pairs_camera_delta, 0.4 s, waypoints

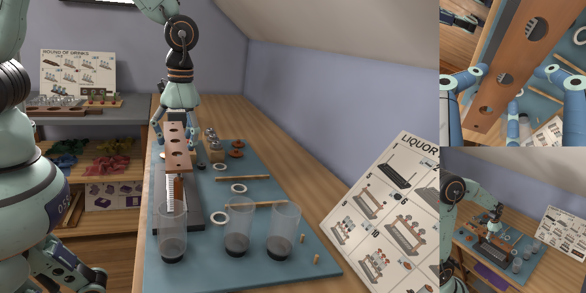R -101 -18 676, -7 91 41, 98 -2 21, 70, tips 0 -46 147, 36 21 146, -35 21 146. Base. Camera 449, 7 -91 -41

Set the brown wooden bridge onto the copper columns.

position x=+0 y=+2 z=+1 rotation rx=+0.0 ry=-0.1 rz=+0.3 grip=-15 thumb thumb_x=+0 thumb_y=+9 thumb_z=-1 index index_x=-1 index_y=-6 index_z=-1 middle middle_x=+3 middle_y=-6 middle_z=-1 | base forward=+0 left=+0 turn_left=+0.0
